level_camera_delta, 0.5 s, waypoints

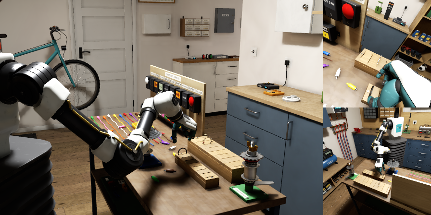R 89 475 1307, -11 96 27, 92 -1 39, 34, tips 15 13 124, 15 80 125, 6 43 74, -10 40 66, -21 39 60. Base. Camera 581, 0 25 97, 100 -1 0

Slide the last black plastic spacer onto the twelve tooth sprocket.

R501553498508500504499t500500500i500500500m500500500r500500500l500500499
